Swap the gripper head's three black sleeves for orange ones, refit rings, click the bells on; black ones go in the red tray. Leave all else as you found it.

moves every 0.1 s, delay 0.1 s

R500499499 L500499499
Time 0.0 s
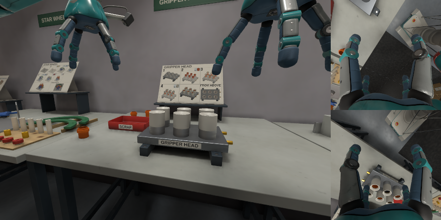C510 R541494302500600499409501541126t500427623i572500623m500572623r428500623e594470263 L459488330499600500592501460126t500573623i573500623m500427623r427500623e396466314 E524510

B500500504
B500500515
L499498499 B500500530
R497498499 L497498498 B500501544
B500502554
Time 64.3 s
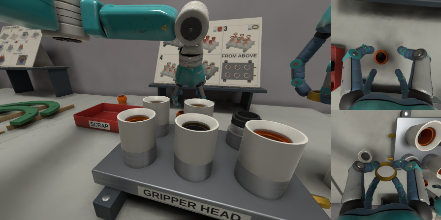C520 R563511292500600500451500587043t500473623i527500623m500529623r471500623e608466239 L522529352509589544582469548069t500541623i541500623m500458623r458500623e444477337 E534521

R539493477 L532481468488502503500
R534496480m499475489r524501489 L530482464488502503500
R525499485i480501491m499475489r524501489e514498479 L525482461489502503500
R515501491i480501491m499475489r524501489 L518482458489502503500
R507502495i480501491m498475489r524501489 L511482456488502502500
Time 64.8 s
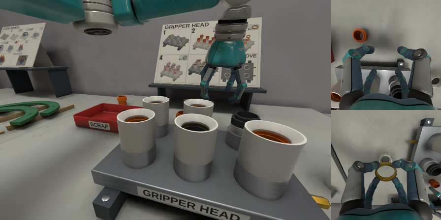C520 R581510282500600500452500587043t500473623i527500622m500529623r471500623e621466223 L538520333505597523585484550069t500541623i541500623m500458623r458500623e462473334 E534521

Ri480501491m498475489r524501489 L505483455488502502500
Ri480501491m498475489r524501489 L501486457489501503500
R499498499i480501491m498475489r524501489 L500489461491501502500
Ri480501491m498475489r524501489 L499494470493501502500e507496497
Ri480501491m498475489r524501489 L499500481495501501500e504492498
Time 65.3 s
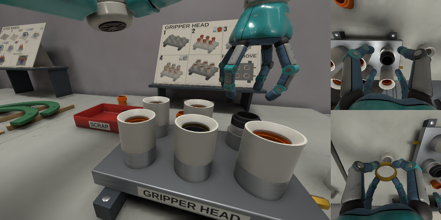C520 R583511281500600500451500587043t500473623i527500622m500529623r471500623e622466221 L540513310501600504587497549069t500541623i541500623m500458623r458500623e471471331 E534521

Ri480501491m498475489r524501489 L500502490e502496499
Ri480501491m498475489r524501489 L500500497499500500500e500500500
Ri480501491m498475489r524501489 L499500499e500502500
Ri480501491m498475489r524501489 Le500500500
Ri480501491m498475489r524501489
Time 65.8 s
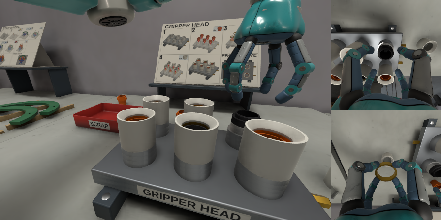C520 R583510281500600500452500587043t500473623i527500622m500529623r471500623e622466221 L540514306500600500587500549069t500541623i541500623m500458623r458500623e472469330 E534521

Ri480501491m497475489r524501489
Ri480501491m497475489r524501489
Ri480501491m497475488r524501489 L499503499t500498500i497500500m500504500r504500500
Ri480501491m497475488r524501489 L498511498t500492499i488500498m500512498r512500498
Ri480501492m497475489r524501489 L498519497t500497500i495500500m500505499r505500499
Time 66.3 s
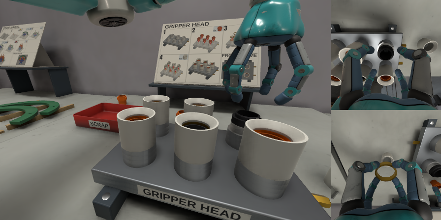C520 R583510281500600500452500587043t500473623i527500622m500529623r471500623e622465221 L540515306500600500587500549067t500540623i540500623m500460623r460500623e472469330 E534521

Ri480501491m497475489r524501489 L499523498t500501500i501500500m500498500r498500500
Ri480501491m497475489r524501489 L500521499i505500501
Ri480501491m497475489r524501489 L500514499t500502501r496500501
Ri480501492m497475489r524501489 L500507499
Ri480502492m497475489r524501489
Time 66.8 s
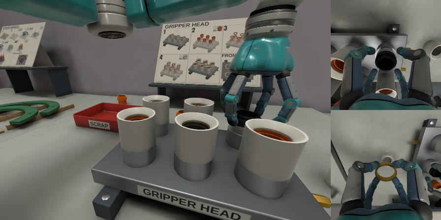C520 R583510281500600500452500587043t500473623i527500622m500529623r471500623e622465221 L540525306500600500587500549066t500540623i539500623m500461623r461500623e472475331 E534521

Ri480502492m497475489r524502489
Ri480502491m496475489r524502489
Ri480502492m496475489r525502489
Ri480502492m496475489r525502489
Ri480502492m496475489r525502489
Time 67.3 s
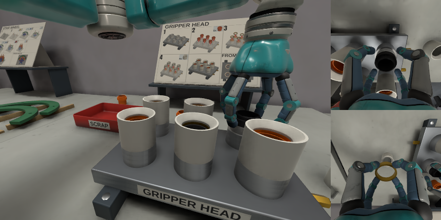C520 R583510281500600500452500587043t500473623i527500622m500529623r471500623e622465221 L540526306500600500587500549066t500539623i539500623m500460623r460500623e472476331 E534521

Ri480502492m496475489r525502489 Lt500491500i492500500m500508500r508500500
Ri480502492m496475489r525502489 Lt500488500i488500500m500512500r512500500
Ri480502492m496475489r525502489 Lt500487500i488500500m500512500r512500500
Ri480502492m496475489r525502489 Lt500487500i488500500m500512500r512500500
Ri480502492m496475489r525502489 Lt500498500i495500500m500504500r506500500
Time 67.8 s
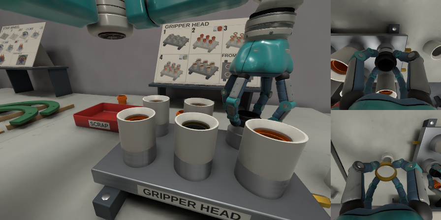C520 R583510281500600500452500587043t500473623i527500622m500529623r471500623e622465221 L540526306500600500587500549046t500529624i530500623m500469623r470500624e472476331 E534521

Ri480502492m496475489r525502489 Lt500493496i490500496m500511496r511500496
Ri480502492m496475489r525502489 Lt500486493i481500491m500520491r520500491
Ri480502492m496475489r525502489 Lt500481491i475500488m500526488r526500487
Ri481502492m496475489r525502489 L499498499i477500489r525500488
Ri481502492m496475489r525502489 L499495499t500483493
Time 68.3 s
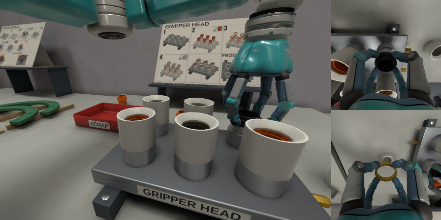C520 R583510281500600500452500587043t500473623i527500622m500529623r471500623e622465221 L540526306500600500587500549043t500527623i527500623m500470623r471500623e472476331 E534521

Ri481502492m496475489r525502489 L499491499i478500490
Ri481502492m496475489r525502489 L500487499
Ri481502492m496475489r525502489 L500483499
Ri481502492m496475489r525502489 L499478499
Ri481502492m496475488r525502488 L496471503
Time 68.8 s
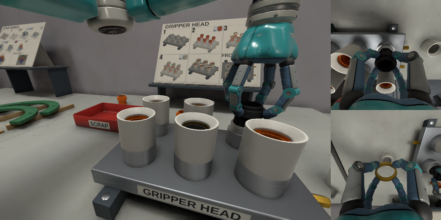C520 R583510281500600500452500587043t500473623i527500622m500529623r471500623e622465221 L540520306500600500587500549043t500527623i527500622m500470623r471500623e472473331 E534521

Ri481502492m496475488r525502488 L491464508
Ri481502492m496475489r525502489 L481466517
Ri481502492m496475489r524502489 L471477528
Ri481502492m496475489r524502489 L465489535
Rt499514494i481502492m495475489r524502489 L462498538
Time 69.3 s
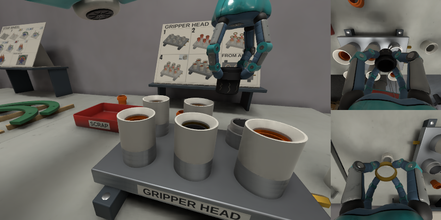C520 R583510281500600500451500587043t500473623i527500622m500529623r471500623e622465221 L530505316500600500587500549043t500527623i527500622m500470623r471500623e463465333 E534521

Ri481502492m495475489r525502489 L461504537
Ri481502492m495475489r525502489 L461507536
Ri481502492m495475488r525502489 L460508535
Ri481502492m495475488r524502489 L459508533
Ri481502492m495475489r524502489 L457508530
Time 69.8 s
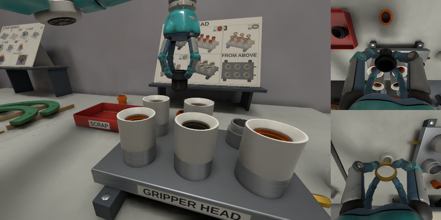C520 R583510281500600500452500587043t500473623i527500622m500529623r471500623e622465221 L508509336500600500587501549043t500527623i527500622m500470623r471500623e439467337 E534521

Ri481502492m495475489r525502489 L454508527
Ri481502492m495475489r525502489 L453508525501500500500t500484493i478499490m499525488r525499488
Ri482502492m495475489r525502489 L452508523i478499490m499525488r525499488
Ri482502492m495475489r524502489 L451508521i478499490m499525488r525499488
Ri482502493m495475489r525502489 L450508518i478499490m499525489r525499488
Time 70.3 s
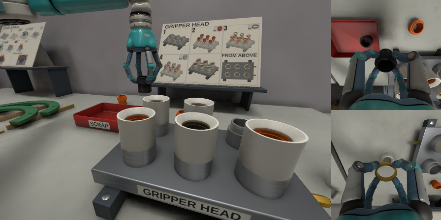C520 R583510281500600500452500587043t500473623i527500622m500529623r471500623e622465221 L483514351500600500587500549043t500527623i527500622m500471623r471500623e415468333 E534521

Ri482502493m495475489r525502489 L450510516i478499490m499525489r525499488e462492481
Ri482502493m495475489r525502489 L451513516i478499491m499525489r525499489e466490480
Ri482502493m495475489r525502489 L456518515i478498491m498525489r525499489e472495482
Ri482502493m495475489r525502489 L465522512i478498491m498525489r525498489
Ri482502493m495475489r525502489 L475521508i478498490m498525489r525498488
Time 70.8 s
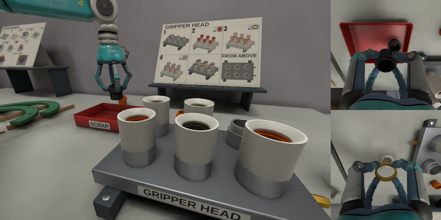C520 R583510281500600500451500587043t500473623i527500622m500529623r471500623e622466221 L457523360500600500587501549043t500527623i527500622m500471623r471500623e396465323 E534521

Ri482502493m495475489r525502489 L487516504i478498490m498525489r525498488
Ri482502493m495475489r525502489 L496510501i478498490m498525489r525498488
Rt499514494i482502493m495475489r525502488 Li478498491m498525489r525498489
Rt499514494i482502493m495475489r525502488 Li478498491m498525489r525498489
Ri482502493m495475489r525502489 Li478498491m498525489r525498489
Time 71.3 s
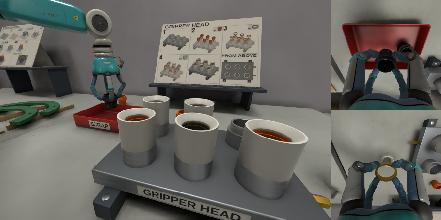C520 R583510281500600500451500587043t500473623i527500622m500529623r471500623e622466221 L452530361499600500587501549043t500527623i527500622m500471623r471500623e393467321 E534521

Rt499514494i482502493m495475489r524502489 L499498499i478498491m498525489r525498489
Rt499514494i482502493m495475489r524502489 Li478498491m498525489r525498489
Rt499514494i482502493m495475489r524502489 Li478498491m498525489r525498489
Rt499514494i482502493m495475489r524502489 L500501500i478498490m498525489r525498488
Rt499514494i482502493m495475489r525502489 L500507500i478498490m498525489r525498488
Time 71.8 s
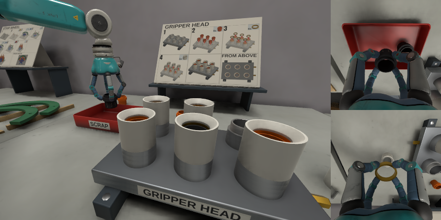C520 R583510281500600500452500587043t500473622i527500622m500529623r471500623e622466221 L452530361499600500587501549043t500527623i527500622m500471623r471500623e393467321 E534521

Rt499514494i482502493m495475489r525502489 L500514500i478498491m498525489r525498489
Ri482502493m495475489r524502489 L500519500i478498491m498525489r525498489
Ri482502493m495475489r524502489 L500520499i478498491m497525489r525498489
Ri482503493m494475489r524502489 L500519499i478498491m497525489r525498489
Ri482503494m494475489r525502489 L500514500i478498491m497525489r525498489
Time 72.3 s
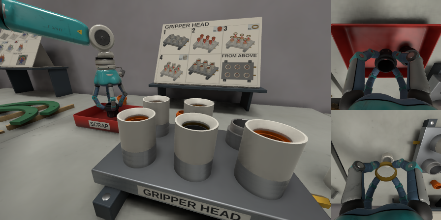C520 R583510281500600500452500587043t500473622i527500622m500529623r471500623e622466221 L452540361499600499587501549043t500527623i527500622m500471623r471500623e393470322 E534521

Ri483503494m494475489r525502489 L499509500i478498491m497525489r525498489
Ri482503493m494475489r525502489 L499504499i478498491m497525489r525498489
Ri482503493m494475489r526502488 Li478498491m497525489r525498489
Ri482503493m494475489r526502488 Li478498491m497525489r525498489
Rt499514495i482503493m494475489r525502488 L500498499i478497491m497525489r525498489
Rt499514495i482503493m494475489r525502489 Li478497491m497525489r525498489
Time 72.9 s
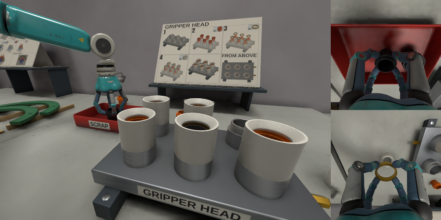C520 R583510281500600500452500587043t500473622i528500623m500529623r471500623e622466221 L452544362499600500587501549043t500527623i527500622m500471623r471500623e394472323 E534521

Ri482503493m494475489r525502489 Lt500492497i489499496m498513495r513499495
Ri482503493m494475489r525502489 L500496499t500501500i499500500m500501500r501500500
Rt499514494i482503493m494475489r525502489 L500493499t500501500i501500500m500499500r499500500
Rt499514494i482503493m494475489r525502489 L499489500t500502500i502500500m500498500r498500500
Rt499514494i482503493m494475489r525502489 L499485500t500503500i503500500m500497500r497500500
Ri482503493m494475489r525503489 L500480499t500509500i508500500m500492500r492500500
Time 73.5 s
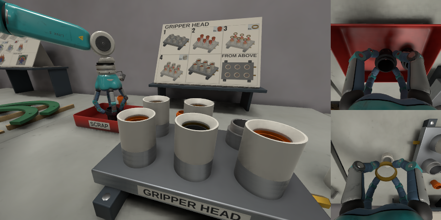C520 R583510281500600500452500587043t500473623i528500623m500529623r472500622e622466221 L452542362499600500587501549047t500529623i529500623m500468623r469500623e394471322 E534521

Ri482503493m494475489r525503489 L508480498t500510500i510500500m500491500r491500500
Ri482503493m494475489r525503489 L523484497i508500500m500494500r494500500
Ri482503493m494475489r525503489 L537489496
Ri482503493m494475489r525503489 L546493495
Ri482503493m494475489r525503489 L550495494
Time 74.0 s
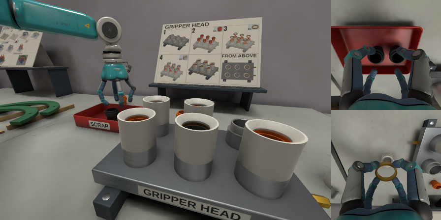C520 R583510281500600500452500587043t500473623i528500623m500529623r472500622e622466221 L462534361500600500587501549066t500539623i539500623m500460623r461500623e399472326 E534521

Ri482503493m494475489r525503489 L551497494
Rt499514495i482503493m494475489r525503489 L551498495
Rt499514495i482503493m494475489r525503489 L551498494500500499500e543505513
Ri482503493m494475489r525503489 L551498494e544504510
Ri482503493m494475489r524503489 L552498494
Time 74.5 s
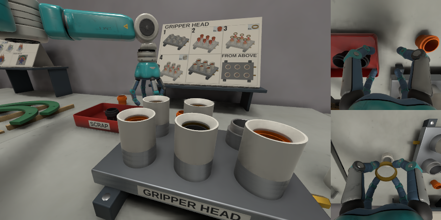C520 R583510281500600500452500587043t500473623i528500623m500529623r472500622e622466221 L490534358500600500587500549066t500540623i539500623m500460623r461500623e421478335 E534521

Rt499514494i482503493m494475489r524503489 L549501495
Rt499514494i482503493m494475489r525503489 L543502495
Ri482503493m494475489r525503489 L532503496
Ri482503493m494475489r525503489 L519504497
Ri482503493m494475489r524503489 L509503498
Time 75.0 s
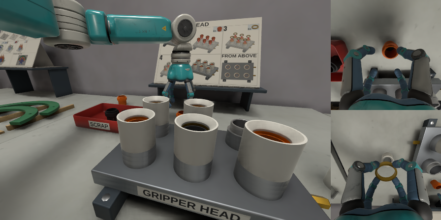C520 R583510281500600500452500587043t500473623i528500623m500529623r472500622e622466221 L514535356500600500587500549066t500540623i539500623m500460623r461500623e444481337 E534521

Ri482503493m494475489r524503489 L503501499
Rt499514495i482503493m494475489r525503489
Rt499514495i482503493m494475489r525503489
Ri482503493m494475489r525503489
Rt499514494i482503493m494475489r524503489
Rt499514494i482503493m494475489r524503489
Rt499514494i482503493m494475489r525503489 L499499501
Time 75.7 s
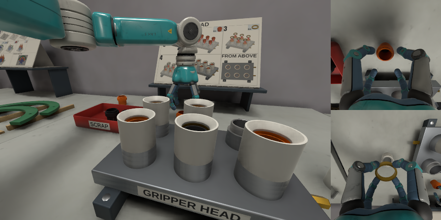C520 R583510281500600500452500587043t500473623i528500623m500529623r472500622e622466221 L517537355500600500587500549066t500540623i539500623m500460623r461500623e447481337 E534521

Ri482503493m494475489r525503489 L498500503
Rt499514495i482503493m494475489r525503489 L498503503
Rt499514495i482503493m494475489r524503489 L499507501
Rt499514495i482503493m494475489r524503489 L500512500
Rt499514494i482503493m494475489r525503489 L500516500
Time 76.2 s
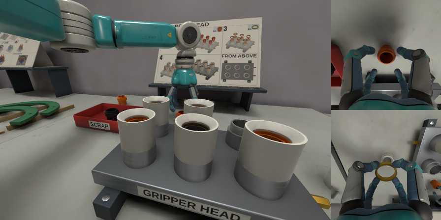C520 R583510281500600500452500587043t500473623i528500623m500529623r472500622e622466221 L517539357500600500587500549066t500540623i539500623m500460623r461500623e447482337 E534521

Rt499514494i482503493m494475489r525503489 L499515499
Rt499514494i482503493m494475489r524503489 L499509499
Ri482503493m494475489r524503489 L500504499
Rt499514495i482503493m494475489r524503489
Rt499514495i482503493m494475489r525503489
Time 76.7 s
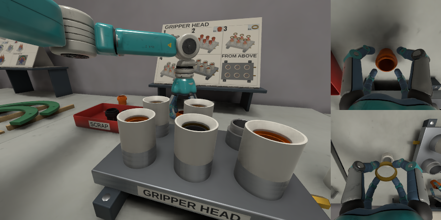C520 R583510281500600500452500587043t500473623i528500623m500529623r471500622e622466221 L517545357500600500587500549066t500540623i539500623m500460623r461500623e447486336 E534521

Rt499514495i482503493m494475489r525503489
Rt499514494i482503493m494475489r524503489
Rt499514494i482503493m494475489r524503489
Rt499514494i482503493m494475489r524503489
Ri482503493m494475489r525503489 Lt500492500i492500500m500508500r508500500
Rt499514495i482503493m494475489r525503489 Lt500488500i488500500m500512500r512500500
Rt499514495i482503493m494475489r524503489 Lt500488500i488500500m500512500r512500500
Rt499514494i482503493m494475489r524503489 Lt500488500i488500500m500512500r512500500
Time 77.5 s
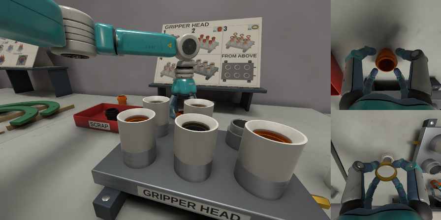C520 R583510281500600500452500587043t500473623i528500623m500529623r472500622e622466221 L517546357500600500587500549055t500534623i534500623m500466623r466500623e447486336 E534521

Rt499514494i482503493m494475489r524503489 Lt500497499i497500499m500503499r504500499
Rt499514494i482503493m494475489r524503489 Lt500492497i489500496m500512496r513500495
Rt499514495i482503493m494475489r525503489 Lt500486493i480500491m500521491r521500490
Rt499514495i482503493m494475489r524503489 Lt500484493i478500490m500523490r523500489
Rt499514495i482503493m494475489r524503489 Lt500484493i478500490m500523490r523500490
Rt499514494i483503493m494475489r524503489 L500497499r523500490
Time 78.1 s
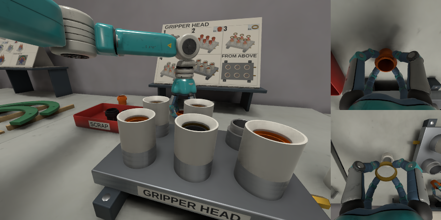C520 R583510281500600500452500587043t500473623i528500623m500529623r472500622e622466221 L517546357500600500587500549042t500528623i528500622m500472623r472500623e447486336 E534521

Rt499514494i483503493m494475489r524503489 L499494499
Rt499514494i483503493m494475489r525503489 L499491499
Rt499514495i482503493m494475489r525503489 L502486497
Rt499514495i482503493m494475489r525503489 L507478494
Rt499514495i482503493m494475489r525503489 L514473487
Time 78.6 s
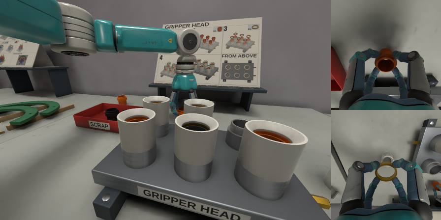C520 R583510281500600500452500587043t500473623i528500623m500529623r472500622e622466221 L517541356500600500587500549042t500527623i528500622m500472623r472500623e447484336 E534521

Rt499514494i482503493m494475489r525503489 L522473478
Rt499514494i483503493m494475489r524503489 L528474472
Rt499514494i483503493m494475489r524503489 L531476469
Rt499514495i482503493m494475489r525503489 L529478466
Rt499514495i483503493m494475489r525503489 L524478463
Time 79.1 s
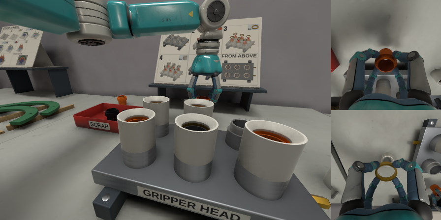C520 R583510281500600500452500587043t500473623i528500623m500529623r472500622e622466221 L531528343500600501587499549042t500527623i528500622m500472623r472500623e457478335 E534521

Rt499514495i483503493m494475489r525503489 L518478460499501500500
Rt499514494i483503493m494475489r525503489 L513478458
Rt499514494i482503493m494475489r525503489 L508479456
Rt499514494i482503493m494475489r525503489 L503480455
Rt499514495i482503493m494475489r525503489 L500485457
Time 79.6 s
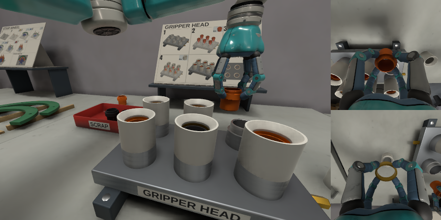C520 R583510281500600500452500587043t500473623i528500623m500529623r472500622e622466221 L539517320500600500588500548042t500527623i528500622m500472623r472500623e468473332 E534521

Rt499514495i483503493m494475489r525503489 L499493462500500501500
Rt499514495i483503493m494475489r525503489 L499500473
Rt499514494i483503493m494475489r525503489 L500505485
Rt499514494i482503493m494475489r525503489 L500506494
Rt499514494i483503493m494475489r525503489 L499503498
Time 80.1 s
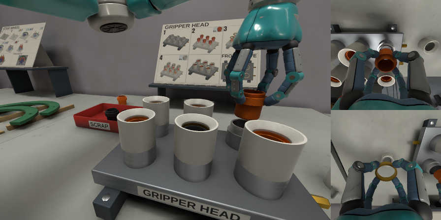C520 R583510281500600500452500587043t500473623i528500622m500529623r472500622e622466221 L540516306500600500587500548042t500527623i528500622m500472623r472500623e472472331 E534521

Rt499514495i483503493m494475489r525503489
Rt499514495i483504493m494475489r525503489
Rt499514495i483504493m493475489r525503489 L500498499
Rt499514494i483504493m493475489r525503489
Rt499514494i483504493m493475489r525503489
Rt499514494i483504493m493475489r525503489
Rt499514494i483504493m493475489r525503489
Rt499514495i483504494m493475489r525503489 L500500499
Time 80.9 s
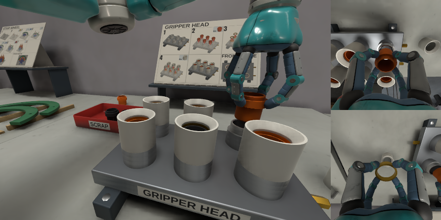C520 R583510281500600500452500587043t500473623i528500622m500529623r472500622e622466221 L540517306500600500588500548042t500527623i528500622m500472623r472500623e472473330 E534521

Rt499514495i483504494m493475489r525503489 L500503499
Rt499514495i483504494m493475489r525503489 L500506500
Rt499514494i483504493m493475489r525503488 L500505500
Ri482504493m493475489r525503489 L500504499
Rt499514494i482504493m494475489r525503489 L500506499
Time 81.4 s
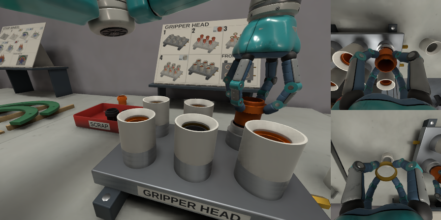C520 R583510281500600500452500587043t500473623i528500623m500529623r472500622e622466221 L540519306500600500588500548042t500527623i528500622m500472623r472500623e472474330 E534521

Rt499514495i482504493m494475489r524503489 L499509499
Rt499514495i482504493m494475489r524503489 L499512500
Rt499514495i482504493m494475489r524503489 L500513500
Rt499514494i482504493m494475489r525503489 L500508499
Rt499514494i482504493m494475489r524503489 L499504499
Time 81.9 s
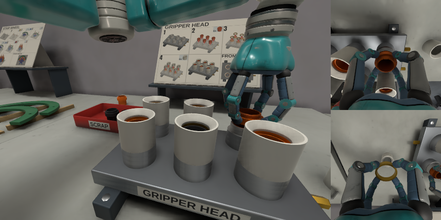C520 R583510281500600500452500587043t500473623i528500623m500529623r472500622e622466221 L540525306500600500588501548042t500527622i527500622m500472623r472500623e472477330 E534521

Rt499514494i482504493m494475489r524503489
Rt499514494i482504493m494475489r524504489
Rt499514495i482504493m494475489r525504489
Rt499514495i482504493m494475489r525504489
Rt499514494i482504493m494475489r524504489 L500499499
Rt499514494i482504493m494475489r524504489
Rt499514494i482504493m494475489r524504489 L500498499t500492497i489500496m500512496r512500496
Rt499514495i482504493m494475489r524504489 L500497500t500501500i499500500m500501500r501500500
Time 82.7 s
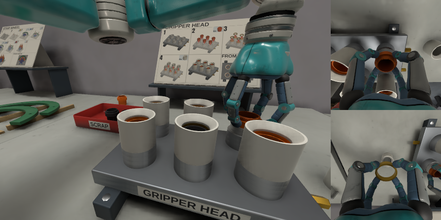C520 R583510281500600500452500587043t500473623i528500623m500529623r472500622e622466221 L540526306500600500588500548042t500527622i528500622m500472623r472500623e472478330 E534521

Rt499514495i482504493m494475489r524504489 L500494500t500501500i501500500m500499500r499500500
Rt499514495i482504493m494475489r524504489 L499490499t500502500i502500500m500498500r498500500
Rt499514494i482504493m494475489r524504489 L499486499t500503500i503500500m500497500r497500500
Rt499514494i482504493m494475489r524504489 L500483499t500508500i508500500m500492500r492500500
R496499501t499514494i482504493m494475489r524504489 L492479501t500514500i514500500m500486500r486500500
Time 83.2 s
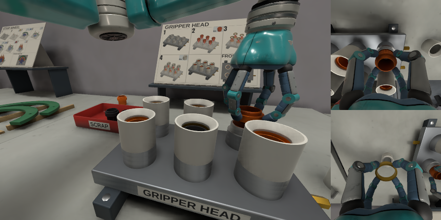C520 R583510281500600500452500587043t500473623i528500623m500529623r472500622e622466221 L540522306500600500588500548049t500531623i531500623m500468623r468500623e472476330 E534521

R490500505t499514495i482504493m494475489r524504489 L478476505m500488500r488500500
R479501511t499514495i482504493m494475489r524504489 L464478509
R467502517t499514495i482504493m494475489r524504490 L454484511i504500500e456485513
R459504522t499514494i482504493m494475489r524504489 L449489512e449485511
R455505524t499514494i482504493m494475489r524504489 L447492513500500500500e445492508
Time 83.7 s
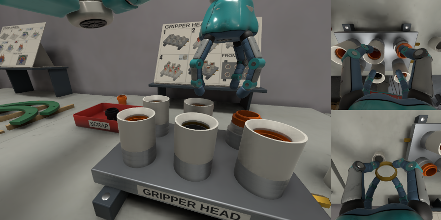C520 R572511288500600500451500587043t500473623i528500623m500529623r472500622e617466229 L523512310500600500587500548075t500544623i544500623m500456623r456500623e459469335 E534521

R453505524t499514494i482504493m494475489r524504489 L446493513e443496504
R453506524t499514495i482504493m494475489r524504490 L446495513e442495499
R457507523t499514495i482504493m494475489r524504490 L447495513
R462508521t499514495i482504493m494475489r524504490 L447495513
R470507515i482504493m494475489r524504490 L450496512
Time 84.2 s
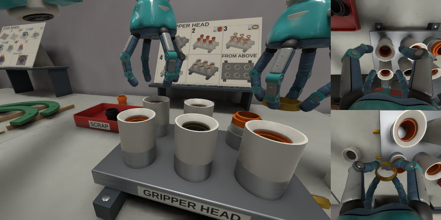C520 R547516301500600500451501587043t500473623i528500623m500529623r472500622e598468247 L494509318500600500587500549075t500544623i544500623m500456623r456500623e427465336 E534521

R482507508t499514494i482504493m494475489r524504489 L455499511
R492505504t499514494i482504493m494475489r525504489 L465501508
R497501501t499514494i482504493m494475489r525504489 L477503505501500501500
Ri482504493m494475489r524504490 L489502502
Rt499514495i482504493m494475489r524504490 L496500501
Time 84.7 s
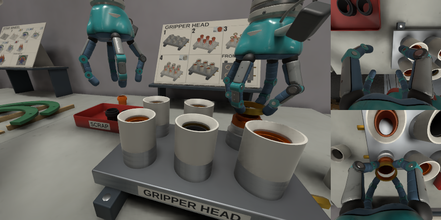C520 R540519305500600500452500587043t500473623i528500623m500529623r472500622e589470252 L475510323500600500587500549075t500544623i544500623m500456623r456500623e403462327 E534521

Rt499514495i482504493m494475489r524504490
Rt499514495i482504493m494475489r525504489
Rt499514494i482504493m494475489r525504489
Rt499514494i482504493m494475489r524504489
Ri482504493m494475489r524504490
R500500499i482504493m494475489r524504490
R500502499t499514494i482504492m494475489r525504489
R500503499t499514495i482504493m494475489r525504489
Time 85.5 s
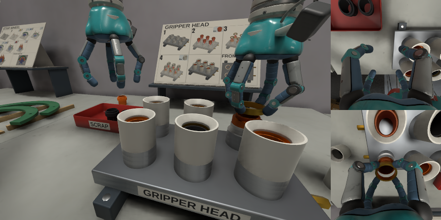C520 R540520305500600500451500587043t500473623i528500623m500529623r472500622e589470252 L474511323500600500587500549075t500544623i544500623m500456623r456500623e402462327 E534521

R500503500t499514495i482504493m494475489r524504490
R499503500t499514495i482504493m494475489r523504490
R499502499t499514494i482504493m494475489r524504490
R500502499i482504493m494475489r524504490
R500502499i482504493m494475489r524504490
